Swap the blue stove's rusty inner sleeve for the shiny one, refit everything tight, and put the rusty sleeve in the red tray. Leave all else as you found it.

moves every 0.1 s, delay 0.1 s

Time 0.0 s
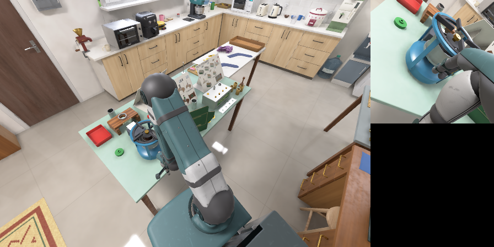C549 R465702349499600500445500583096t515488623i521606624m504606625e479562336

hold
Rm500498500
Ri498500500m500481499
Ri496500500m500456485
Ri495500500m501445462
Rm502459456
Ri498500500
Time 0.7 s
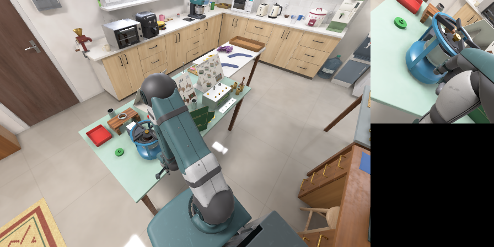C549 R465703349499600500445500583074t515488623i516605624m505548591e479562336

Rm501496487
Rm501499493
Rt500501500i499499500m500500495
R498498505t500511501i499489501
R494495514501499499500t500514501
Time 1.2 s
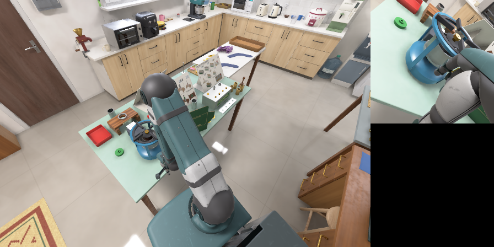C549 R465702350499600500445500583067t515491624i515601625m506544575e479562336

R490492524503497498500t500507502i500494502
R486489533504496498500t500515501i501485501m500500497
R484487539505495497500t500506500i501493500m500500499
R482487541506493496500t501517499i501484499m500500498
R482488542507491495500t501525497i501477497m500500497
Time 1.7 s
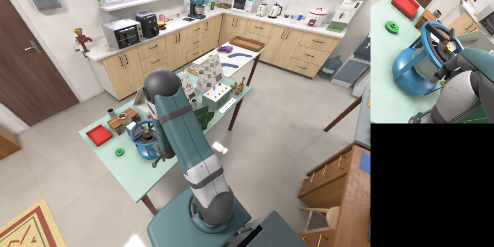C549 R457697367504600508438497578040t516509625i516584626m506544573e482557333

R481489543507491495500t500494499i500506499m500500502
R481492544507492495500i499515500
R482496543507492495500t499482500
R483499540507493496500
R484499537506494496500
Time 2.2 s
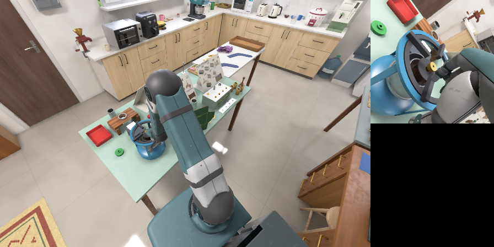C549 R447693391511597521426494567048t515504624i515590626m506544575e482560336

R487500531504496497500
R489500525503498498500
R493500516502499499500
hold
hold
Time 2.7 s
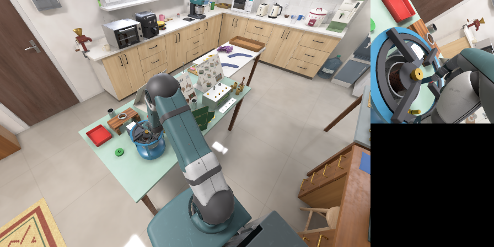C549 R443693402514596526423494563049t515503624i515591626m506544575e481565339

hold
hold
R500506500t500495500i500505500
R500513500
R500518500
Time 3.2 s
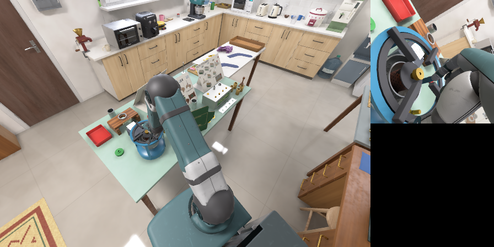C549 R443696402513596526423494563055t515499624i515595626m506544575e480567341

R500519499
R500516499
R500512499
R500507500
R499502500501499500500
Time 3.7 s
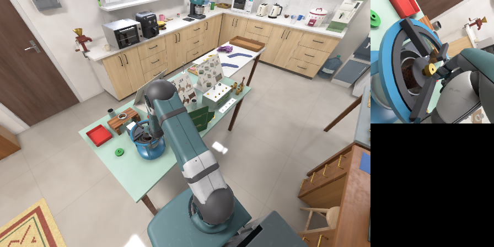C549 R443703402513596526423494563057t515498624i515596626m506544575e478572344

hold
R500500499500500500500
Rt500506500i500496500
hold
Rt500506500
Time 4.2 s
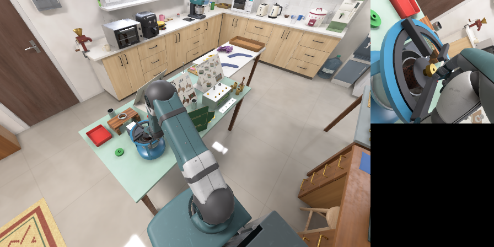C549 R443703402513596526423493563052t515501624i515592626m506544575e478573343

Rt501500500i500497499
Ri500497499
Rt500502500i500501500
Rt500515500i500490501m500500498
Rt501526499i501478500m500500497
Rt502534497i502469497m500500497
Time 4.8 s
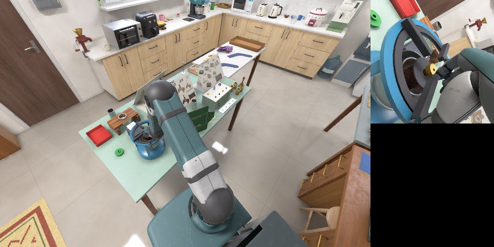C549 R443703402513596526423493563049t515503624i515590626m506544574e478573344

Rm500500497
Rt502534496i503469496m500500497
Rm500500497
Rm501500497
hold
R499498500m500500497
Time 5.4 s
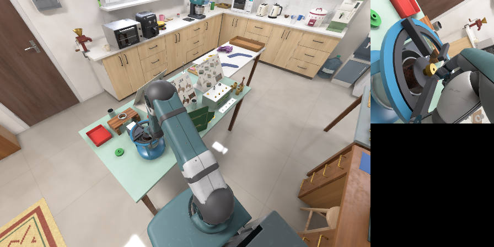C549 R443703402513596526423494563047t515504624i516588626m507544568e478572344

R499495500
R499490500m500500497
R499485500
R500479500
R500479499m500501498
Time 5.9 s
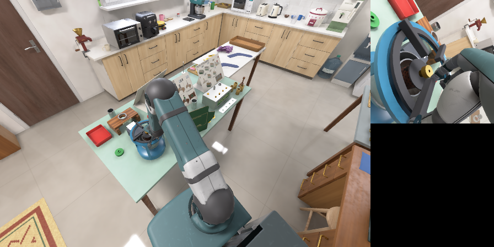C549 R443699402514596526423494563048t514504624i517589626m507544564e480569342

R499485499
Rt503532491i502475492
Rt502520493i502483494
R500501500t498490504i497508504m500499512
Rt498488506
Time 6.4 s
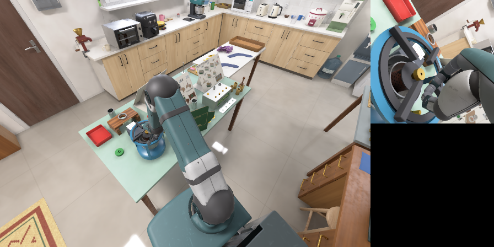C549 R443695402513595527423493563000t517542620i518554621m507544565e480566340

Rt498491505i497507504
R500500500t499500502
Rt500506500i500497500
Rt500507500i500495500
Rt500506500
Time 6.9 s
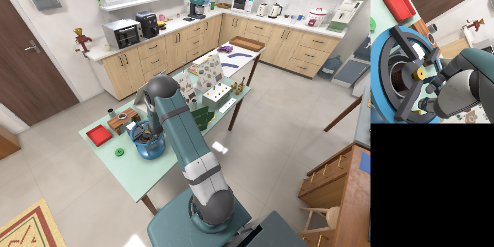C549 R443695402513595527423493563000t515537625i516560625m507544574e480566340

Rt500505500i500496500
Rt500505500i501495500
Rt500492500i499506500
Rt500479500i499519500
Rt501473500i499529500
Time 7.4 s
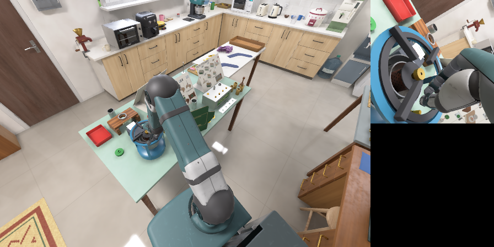C549 R443695402513595527423493563005t515533625i515563626m507544574e480566340

Rt500464500i499533500
Rt500474499i500523499
hold
hold
R500508500i500501500
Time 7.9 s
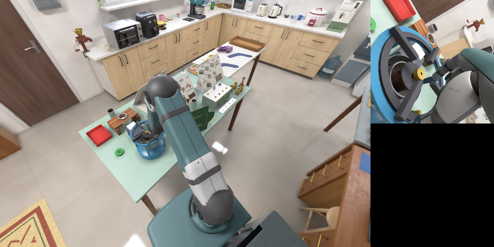C549 R443695402513595527423493563056t515499624i515596625m507544574e480566340

R499515500t500499500
R499517501
R499513501
R499510500
R499508499
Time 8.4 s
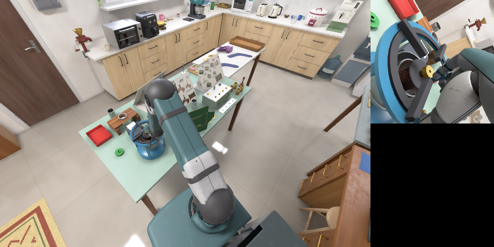C549 R442702402513596526422493563057t515498624i515596625m507544574e478572343

R500505500
hold
R500500500
hold
Rt500506500i500494500
hold
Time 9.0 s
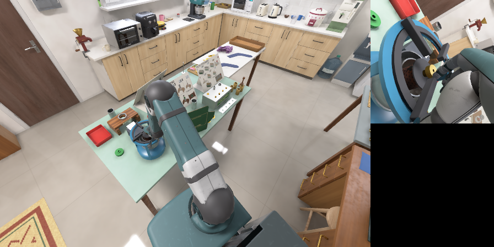C549 R442703402513596526422493563056t515499624i515595625m507544574e478573344

Ri500495500
Rt500500501i500494500
Rt500502500i500498500
Rt501514500i501488500m500500498
Rt501527498i502477499m500500497
Rt501534497i502469497m500500497
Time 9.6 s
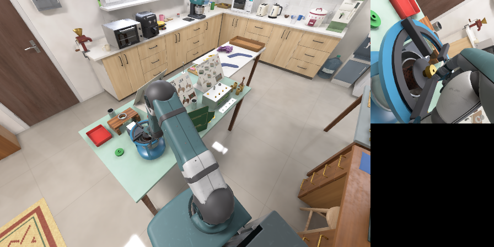C549 R442703402513596526422493563049t515503624i515589625m507544573e478573344

Rm500500497
Rt501534496i502467496m500500497
Rt502534496i503468496m500500497
Rm500500497
hold
Rm500500497
R500498500
R500497500m500500497
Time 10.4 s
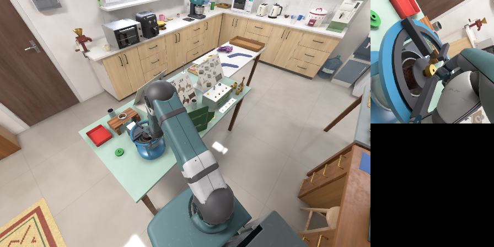C549 R442703402513596526423493563048t515504624i516588625m507544566e478573344

R499495500
R499492499
R499491499m500501498
R500491500
hold
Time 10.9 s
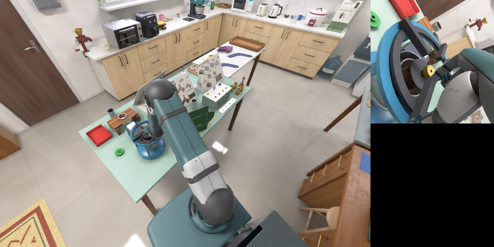C549 R442701402514596526422494563048t514504624i517588626m507545563e479570342

R499496499
R498495499t505534496
R498495498501500502500
hold
hold
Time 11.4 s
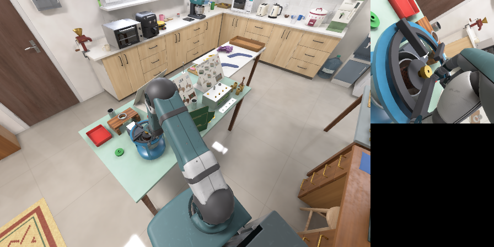C549 R443700402514596525423494563048t515504624i517588626m507545562e479570342

R498498499502500502500
hold
R499500499
R499503499
R498505499
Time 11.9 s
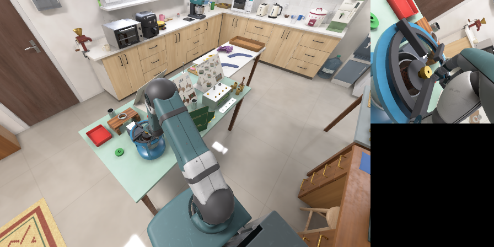C549 R442701402513596526423493563048t515504624i517588626m507545562e479571342

R498506498t505534496i500468495
R498505499
hold
hold
hold
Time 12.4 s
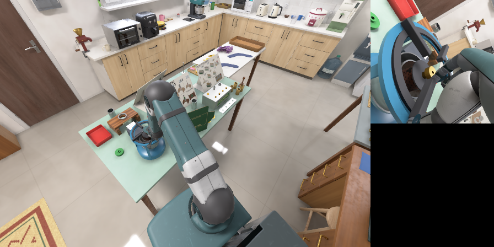C549 R441703402512595527422492563048t517503625i515588625m507545562e478573343

R502501500499500499500t501518500i501484500
Rt499500500i501500500
Rt500498500i500502500
Rt500496500i500504500
Rt499494500i500506500m500499503
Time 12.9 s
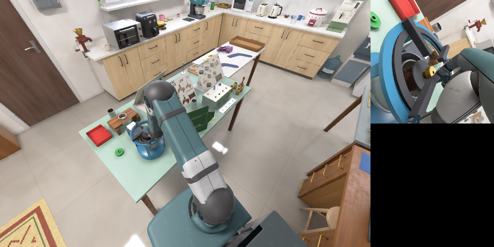C549 R441703402513595527422493563052t518501625i515591625m507545562e478573343

Rt498496500i500506500m500499506
R500500500t498499500i500503500
Rm500500506
Rm500500506
Ri501499500m500500505
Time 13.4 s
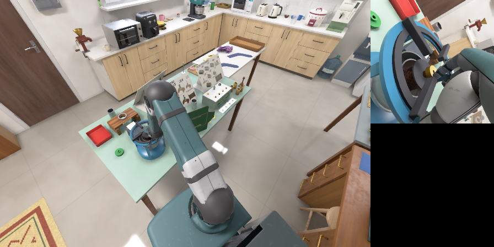C549 R442703402513596527422493563058t516497625i515597625m507544570e478573343

hold
hold
Rm500500501
R499500500499501501500
R498500500497503502500
hold
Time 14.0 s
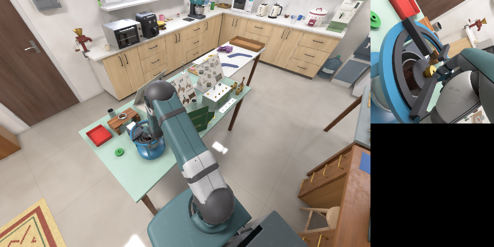C549 R441703402513596525423493564058t515497625i515595625m507544574e478573343

R499500500
hold
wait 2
Rt500504500i500494500
hold
Rt500504500i500494500
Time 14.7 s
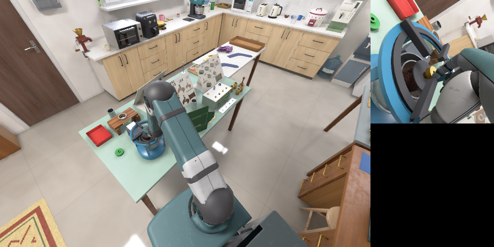C549 R441703402512596524424494565054t515499625i515592625m507544574e478573343

Rt500499500i500494500
Rt499500500i500499500
Rt500512500i500488500m500500499
Rt501525500i501477499m500500497
Rt501533498i502468496
Rm500500497
Rt502532497i503468495m500500497
